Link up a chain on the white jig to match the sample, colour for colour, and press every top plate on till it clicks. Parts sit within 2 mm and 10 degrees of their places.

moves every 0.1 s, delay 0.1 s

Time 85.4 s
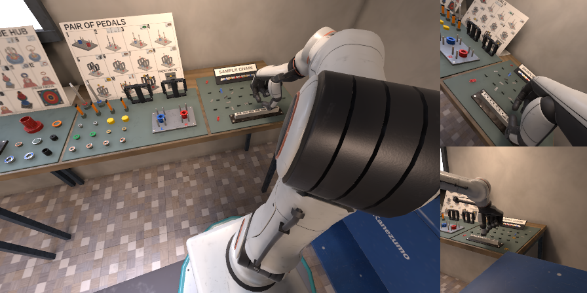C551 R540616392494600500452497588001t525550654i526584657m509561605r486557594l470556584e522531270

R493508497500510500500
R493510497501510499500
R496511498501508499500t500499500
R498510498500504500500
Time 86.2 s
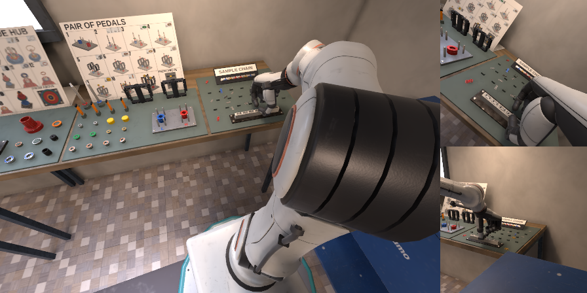C551 R539622391494600501466497594002t525549654i526584657m509561605r486557594l470556584e521531266

hold
Rt500503500i500497500
Rt500505500i500495500
Ri500495500
Rt500503500i500495500
Rt500503500i501495500
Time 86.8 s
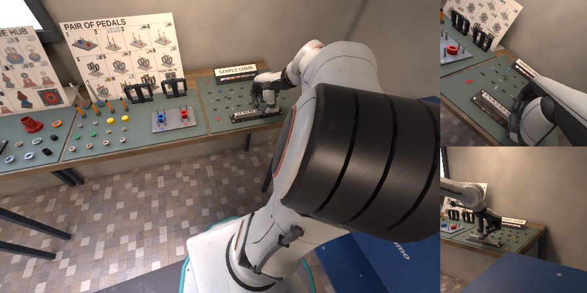C551 R539622391494600501466497594000t525554654i526580657m509561605r486557594l470556584e521531266

Rt500503500i501495499
Rt500503500
Rt500500499i500499499
Rt500502498i500497498m500501497r500500497l501500498
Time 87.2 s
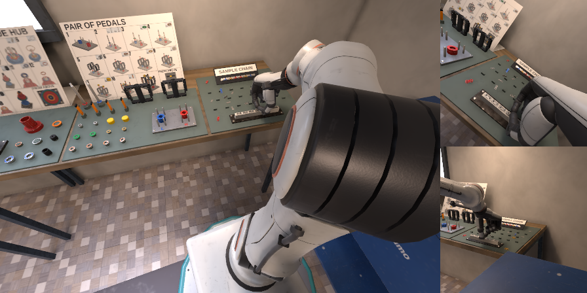C551 R539622391494600501466496594000t525556655i527576657m509561605r486557594l470556584e521531266

Rm500500495r500500496l501501496
Ri500497499r500500496
Rm500500495r500500496l501501496
Rm500500496r500500496l500501497
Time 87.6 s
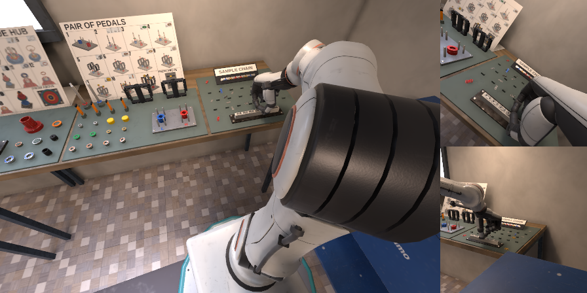C551 R539622391494600501466496594000t524556654i527575656m509561600r486557589l470557580e521531266

Rm500500496l502499499
Rl502499499
hold
Rl502499499
hold
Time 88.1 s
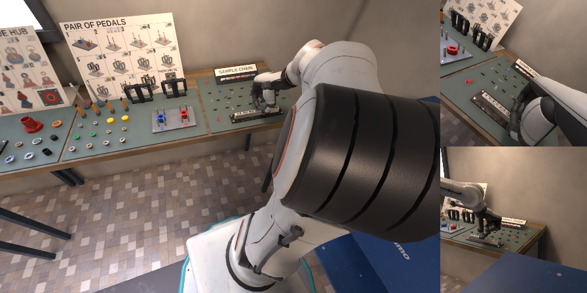C551 R539622391494600501466497594000t524556654i526575656m509562596r487557586l472556577e521531266

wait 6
R498499499
R498498499
R499497500
R499498500
hold
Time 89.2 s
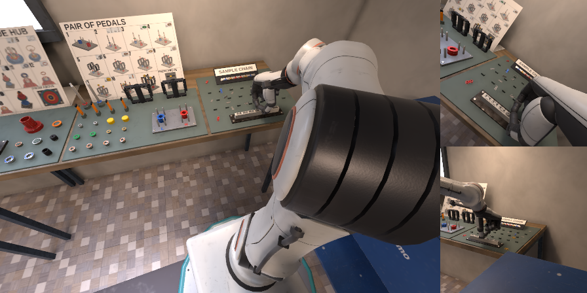C551 R539620391494600502466496594000t524556654i527575656m509562596r487557586l472556577e520531266

hold
R499502498500508498500
R499502497501515496500
R498502497501517495500
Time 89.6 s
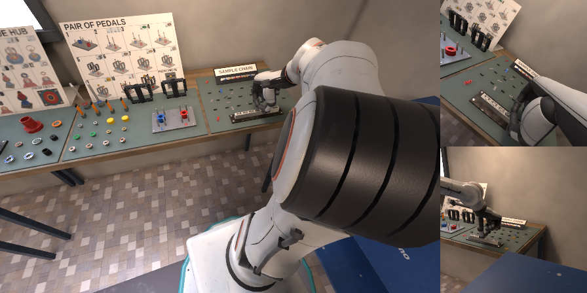C551 R539621391495600502473497596000t524556654i527575656m509562596r487557586l472556577e519531262

R498502498501517494500
R498503499501512494500
R497503499501506495500
hold
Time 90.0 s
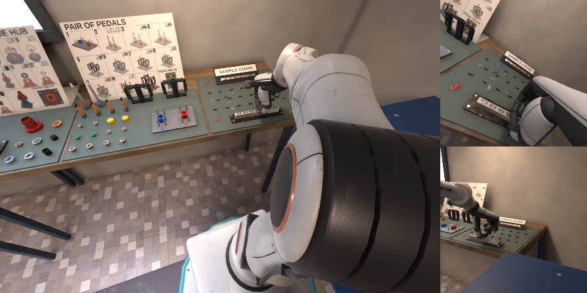C551 R539621391503600503493497600000t524556654i527575656m509562596r487557586l472556577e519532256

R498503499
R498503499500500499500
hold
hold
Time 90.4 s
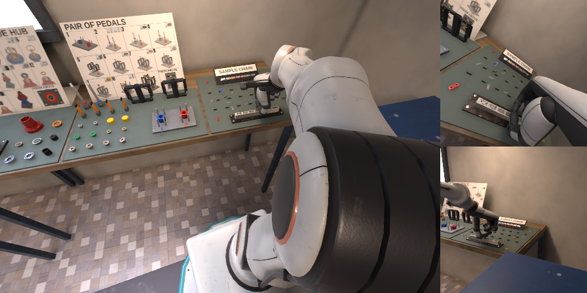C551 R539621391505600504494496600000t524556653i527575656m509562596r487557586l472556577e519532256

R498502498500498499500
R498502497500496498500
R498502497500493498500
R498502497500492498500
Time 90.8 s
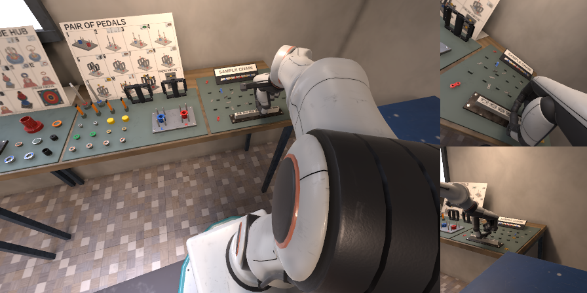C551 R539621390507600504490496599000t524556653i527575656m509562596r487557586l472556577e519532255

R497502498
R497502498500500499500l501499500
R497502499499505500500
R496502500499507500500
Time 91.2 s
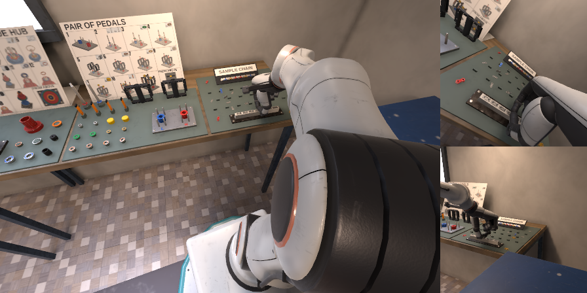C551 R539621390508600505486496599000t524556653i526575656m509562596r487557586l471555577e519532255

R496502500500503501500l500499500
R496501500500498502500
R497502500500495503500
R498502500500494503500
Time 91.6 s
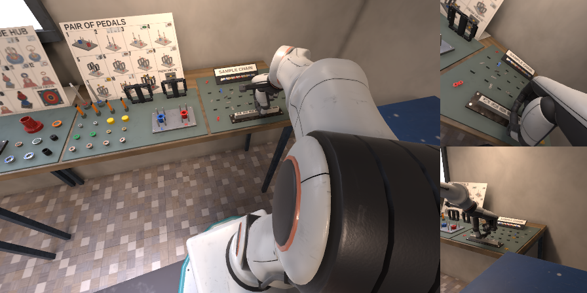C551 R538622390506600504489497599000t524556654i526575656m509562596r486557586l471554578e519532256

R499501498500500503500
R499501497499506503500
R499501497499509503500
R499502498500508502500
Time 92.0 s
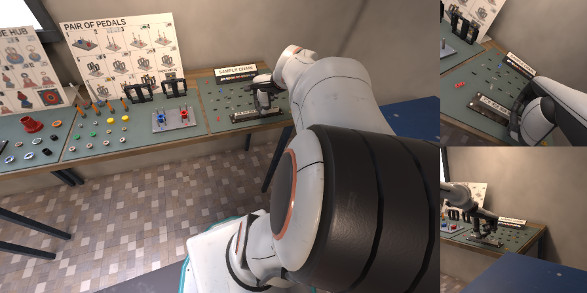C551 R538622389501600504491497600000t524556653i526576657m509562596r486557586l471554578e518532256

R499502499500501503500
R499502500499495505500
R499502500499495504500
hold
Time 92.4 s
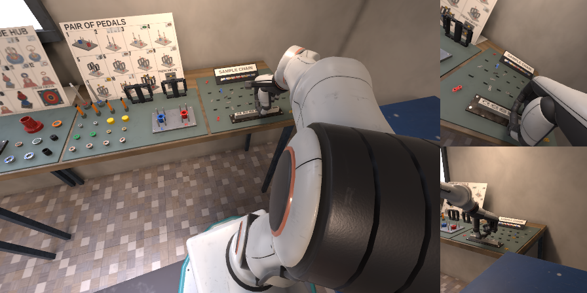C551 R538622390495600503492497600000t524557653i526576657m509562596r486557586l471554578e519532258

hold
Rt500501500l500499500
Ri500499500l500499500
Rt500499500i500501500l500501500
Rt500498500i500502500l501501500
Rt500497500i500502500
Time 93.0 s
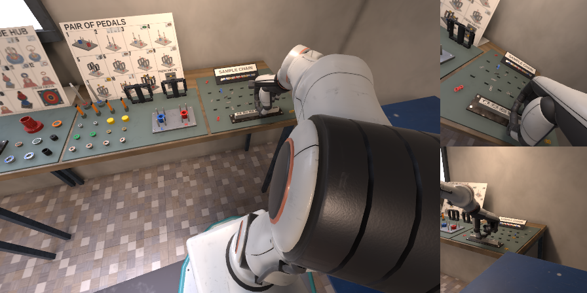C551 R538622390495600503491497600000t524556653i526576657m509562596r486557586l470554578e518532258

Rt500497500i499503500
Rt500495500i499506500m500500502r500500501l500500501
Rt500497501m500500503r500500503l500500504
Rt500498501m500500507r500499504l500501504
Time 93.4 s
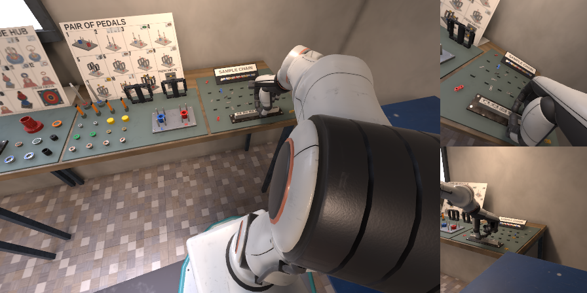C551 R538622389495600503491497600000t524551653i526581657m509561597r486557587l470554578e518532258

Rt500499501m500500507r500500503l500501504
Rm500500503r500500503
Rm500501503r500500503l501500502
R499499500
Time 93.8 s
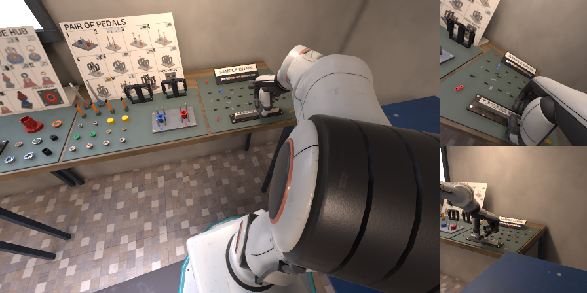C551 R538622390495600503491497600001t524550655i525584657m509561603r486557591l469555583e518532258

R499494500r499500502l500501501
R501489501
R505487503
R507489504500500500500
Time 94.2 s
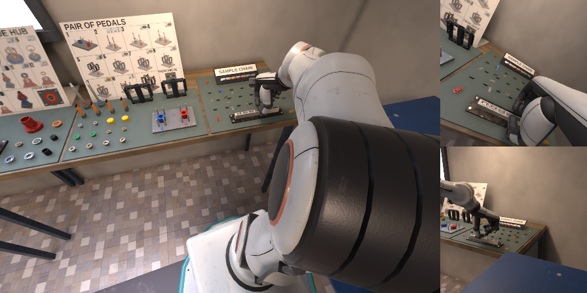C551 R539619390495600503491497600002t524550655i525584657m509562605r486557594l469556584e518532258

R505493503
R500498501
hold
hold
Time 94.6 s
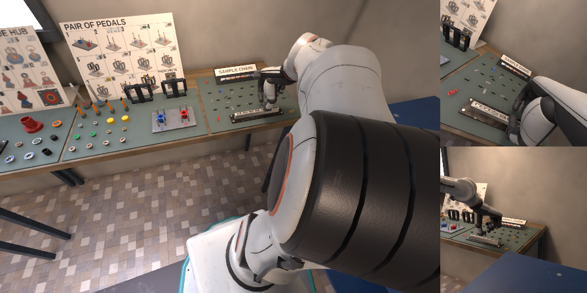C551 R541616391494600503491497600002t524550655i525584657m509562605r485557594l469556584e518532259

R493501511500501500500t500499500
R487501523
R483505530500502500500
R482507531
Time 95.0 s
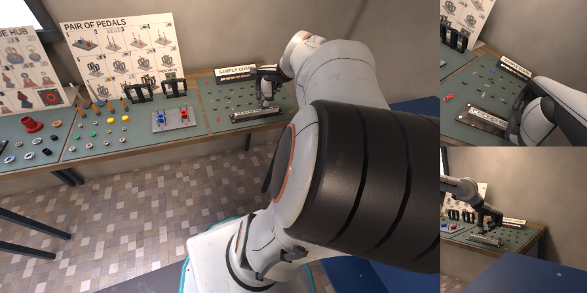C551 R538616398494600503492497600002t524549655i525584657m509562605r485557594l469556584e521531266

R485512525501502500500
R490514516
R494510507501501500500
hold
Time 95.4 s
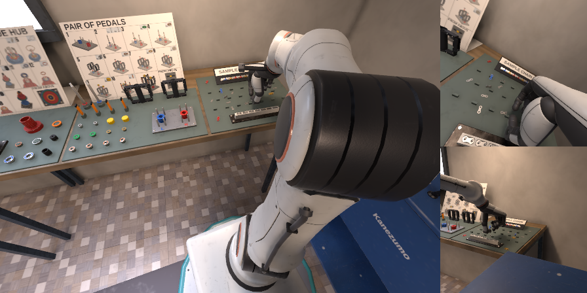C551 R533621407494600502494497600002t524549655i525584657m509562605r485557594l469556584e522531273

hold
hold
R496504500500506500500t500498500i499503500
R493506501500512500500t500496500i499504500
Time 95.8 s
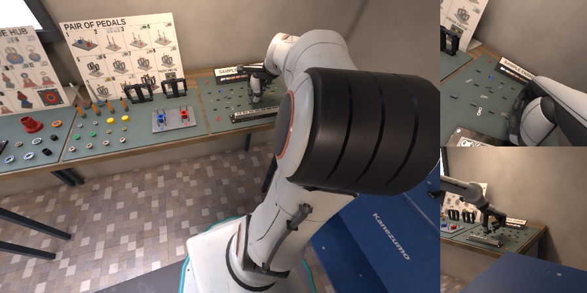C551 R533621408494600503496496600003t524549655i525584657m509562605r485557594l469556584e522531273

R491507500500515499500
R492507500500515499500
R493508501500515499500
R494509501500515499500
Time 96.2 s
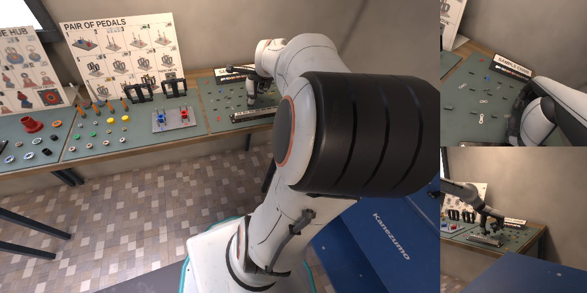C551 R530624409495600504517497598008t524545655i525588657m509562605r485557594l469556584e521531272

R494510500500510499500
R495511500
R497510500
R498507499500500500500
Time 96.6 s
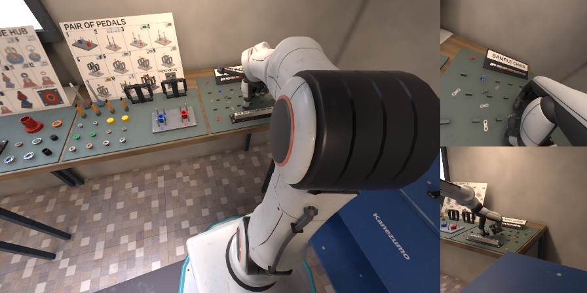C551 R529628409496600505529497596008t524545655i525588657m509562605r485557594l469556584e521531274

hold
Ri500501500
Rt501500500
hold
Rt500503500i500497500
Rt500505500i500495500
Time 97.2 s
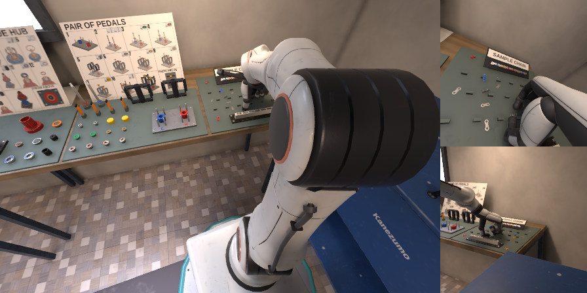C551 R529629409496600505529497596007t524546654i525587656m509562605r485557594l469556584e521531274

hold
Ri501495500
Rt500502500i501495500
hold
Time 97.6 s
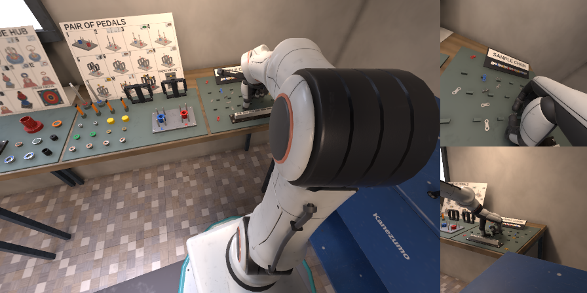C551 R529629409496600505529497596000t524551654i526581656m509562605r485557594l469556584e521531274

Rt500503501i500496501
Rt500503501i500496501
Rt500504500i500496500
Rt500500499i500499499
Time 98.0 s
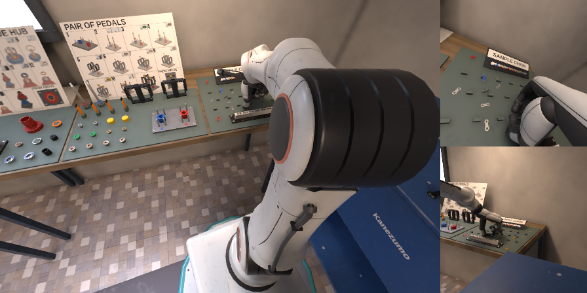C551 R529629409496600505529497596000t524553655i526578657m509562605r485557594l469556584e521531274

Rt500503498i500497498m500500497r500501497l501500498
Rm500499495r500500496l501501496
Ri501496498r500500496
Rm500500495r500500496l501501496
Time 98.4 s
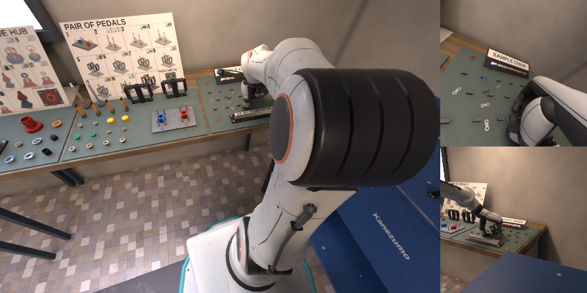C551 R529629409496600505529497596000t524552655i526578657m509561601r486557590l470557581e521531274

Rm500500495r500501496l501501497
Rm500500496r500501496l501501497
Rm500500496r500501496l500501497
hold
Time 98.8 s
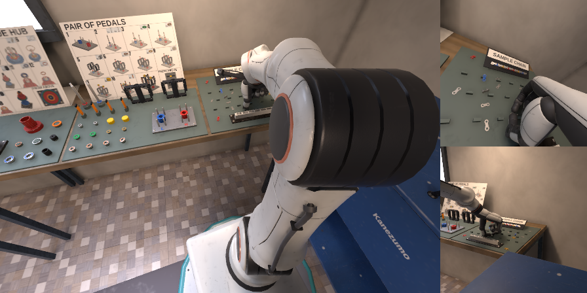C551 R529629409496600505529497596000t524553654i526578656m509562595r486558585l470558577e521531274

Rm500501497r500501497l500501497
hold
R498501498m500501498r500502498
R498500498
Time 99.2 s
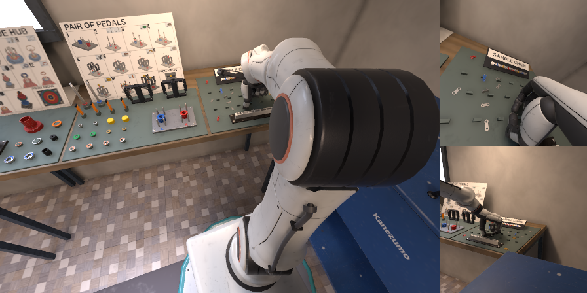C551 R529629409496600505529497596000t524553654i526578657m509563592r486559582l469559574e521531274

R498497499
R498495499
R499494498
R499494498
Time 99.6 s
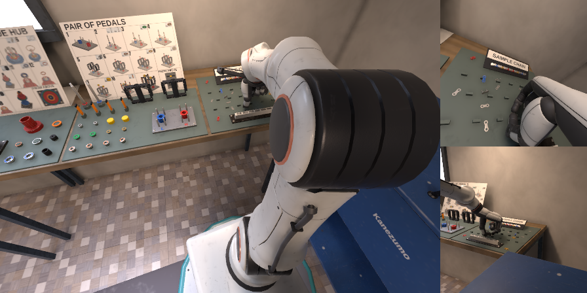C551 R529627409496600504529497596000t524555654i527575655m509563591r486560581l469559574e521531273

Rt500502499
Ri500498500
hold
hold
Rt500502500l501499500
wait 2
Rl501500501
hold
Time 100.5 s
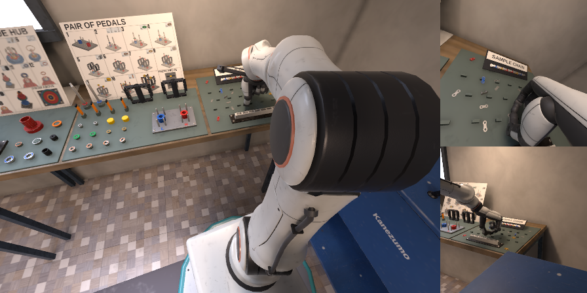C551 R529626409496600505529497596000t524556654i527574656m509563591r486560582l471558574e521531273

Rl501500501
Rl501499500
hold
Rl502500500
Rl501500501
Rl502500501
hold
R498500499500501500500t500497501i499506501m499499513r500497511l500498509
R500498497500505500500t500492501i498511501l499498509
R502495495500510500500t500489501i498513501
R502493494500513499500m500500503r499500503l500500502
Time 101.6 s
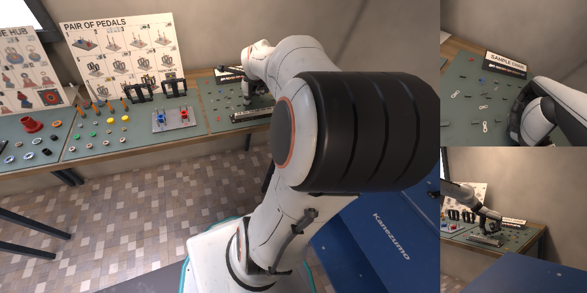C551 R529625408496600505534497594000t524551655i525583657m509562603r486557592l470556583e521531272

R503493494500513499500m500500502l500500501
R502494494500511499500m500500501r500500501
R502495495500509500500
R500497497500505500500
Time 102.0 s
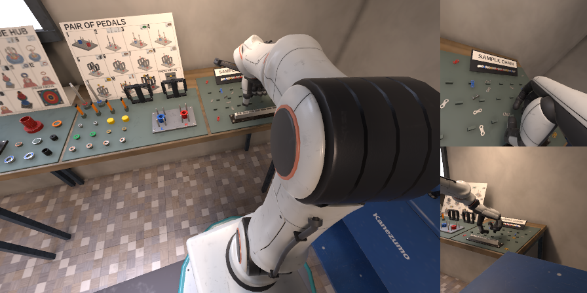C551 R531622406497600506550496586009t524544655i525589657m509562605r486557594l469556584e521531270

R499500499499502499500
hold
hold
hold
